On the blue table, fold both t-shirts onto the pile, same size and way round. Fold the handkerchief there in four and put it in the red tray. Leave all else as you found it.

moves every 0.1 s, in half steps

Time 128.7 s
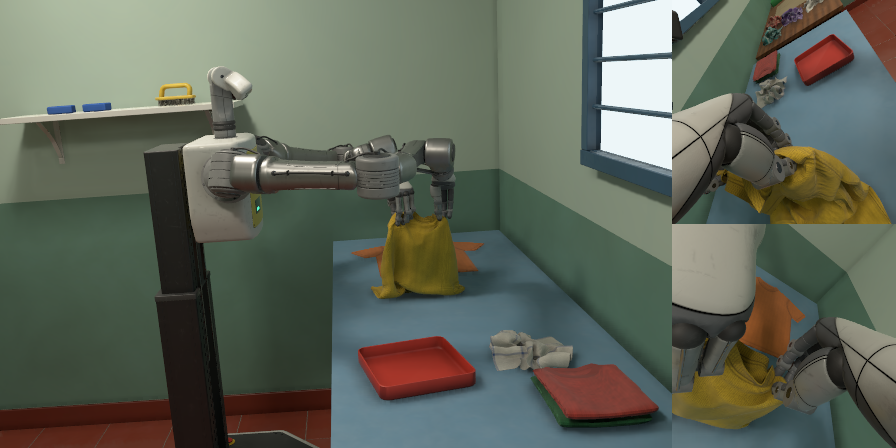C513 R571611731500600500524500597003t518544632i525563635m506564635r489558631e519561633 L540612731500600500462500593002t517457633i524439635m506438635r489443631e503578836

R497540450t500511496 L495540450t501487495
R497540450t500511496 L497540450t501487495
R497540454t500511496 L497538452t501487495
R497540454t500511496 L497538454t501487495
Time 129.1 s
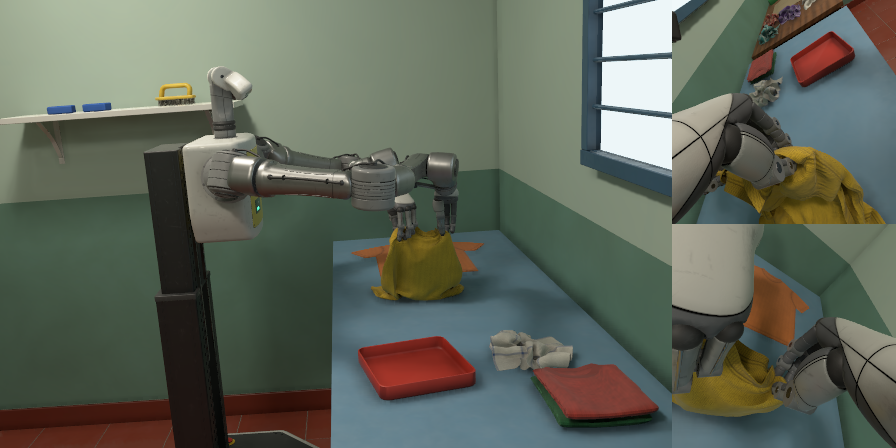C513 R571620720500600500524500597003t518544632i525563635m506564635r489558631e515566625 L540621720500600500462500593002t517457633i524439635m506438635r489443631e507585827

R495540454t500511496 L497538454t501487495
R497538454t500511496 L497540454t501487495
R497540454t500511496 L497540454t501487495
R497540454t500511496 L497540454t501487495
